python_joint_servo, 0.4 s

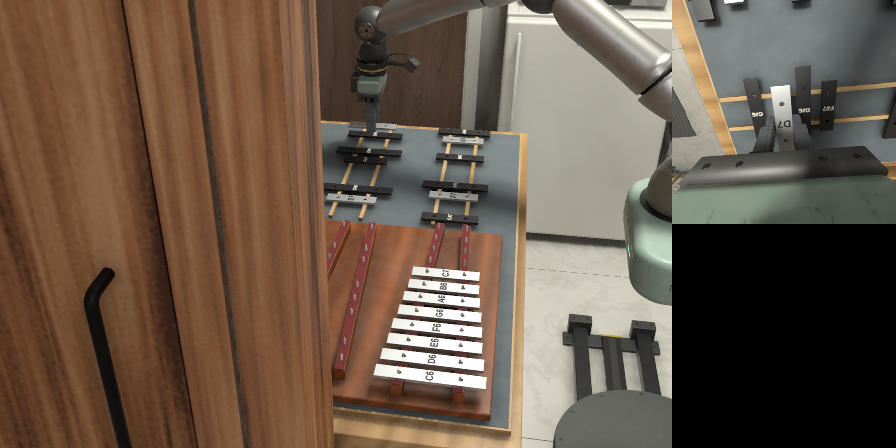R joints 25 52 17 63 -15 67 -9, 679 -181 935, 0 0 -100, -3 100 0, 24. Torso joints 514. Base. Camera 351 1443 1714, 21 -82 -53, -97 -23 -3
arm.servo_j([0.428, 0.911, 0.300, 1.103, -0.261, 1.161, -0.160])
arm.gripper.move(0.024)
torso.move(0.514)
base.move(0.000, 0.000, 0.000)

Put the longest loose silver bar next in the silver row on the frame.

arm.servo_j([0.362, 0.731, 0.311, 1.360, -0.236, 1.089, -0.042])
arm.gripper.move(0.021)
